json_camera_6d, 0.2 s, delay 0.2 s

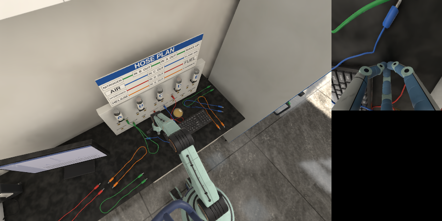R -63 170 1256, -1 50 87, -17 -86 49, 0, tips 0 -7 148, 7 5 149, -7 4 148. Base. Camera 1216, 1 -46 -89
{"arm": {"position": [-0.063, 0.170, 1.256], "rotation": [-0.986, 0.140, -0.088, -0.166, -0.857, 0.488], "gripper": 0.000, "thumb": [0.000, -0.007, 0.148], "index": [0.007, 0.005, 0.149], "middle": [-0.007, 0.004, 0.148]}, "base": [0.000, 0.000, 0.000]}

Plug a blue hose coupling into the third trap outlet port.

{"arm": {"position": [-0.059, 0.162, 1.261], "rotation": [-0.986, 0.140, -0.088, -0.165, -0.857, 0.487], "gripper": 0.000, "thumb": [0.000, -0.003, 0.146], "index": [0.002, 0.001, 0.146], "middle": [-0.002, 0.001, 0.146]}, "base": [0.000, 0.000, 0.000]}
